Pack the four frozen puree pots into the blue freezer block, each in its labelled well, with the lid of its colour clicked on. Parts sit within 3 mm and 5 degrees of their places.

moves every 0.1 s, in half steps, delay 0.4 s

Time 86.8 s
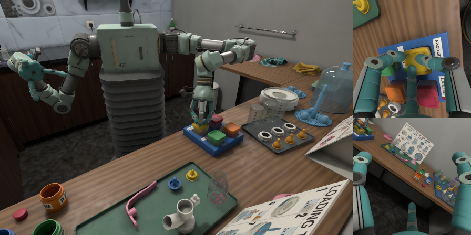C532 R369570436576507436436494424142t500418647i571541647m429541647e341629497 L525610421493592460422520560019t500516643i519489646m487492644e581554492

L497426518t500534503i511494500m471484502
L488398535t500539497i518490500m468482497
L483390552t500520496i522487500m482489496
L480402563t500509498i522487500m490494498
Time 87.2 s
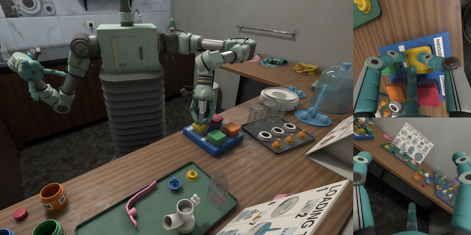C532 R369570436576507436436494424142t500418647i571541647m429541647e341629497 L526609421493592461422520560027t500521647i519489646m482489647e581553492

L481424558t500499500m498498500
L487444545
L490466527t500498500
hold
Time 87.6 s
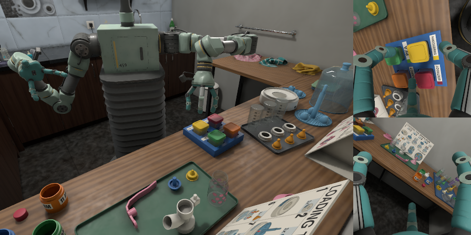C532 R369570436576507436436494424142t500418647i571541647m429541647e341629497 L524593427494592461422520560094t500560646i542476647m450471646e582545494

hold
hold
hold
hold
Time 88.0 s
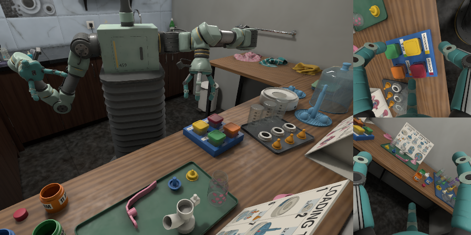C532 R369570436576507436436494424142t500418647i571541647m429541647e341629497 L522586433494592461422520560100t500558647i550471647m449470647e582542496

L501498502
hold
hold
hold
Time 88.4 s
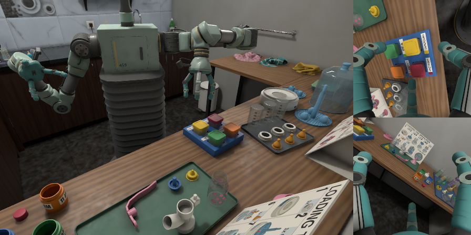C532 R369570436576507436436494424142t500418647i571541647m429541647e341629497 L522586433494592461422520560100t500558647i550471647m450470647e582542496

hold
hold
hold
hold
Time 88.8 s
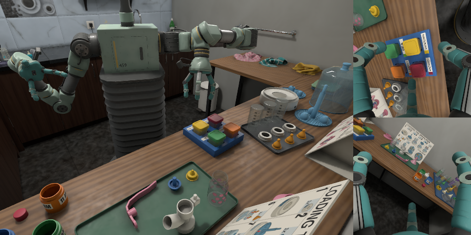C532 R369570436576507436436494424142t500418647i571541647m429541647e341629497 L522586433494592461422520560100t500558647i550471647m450470647e582542496

done
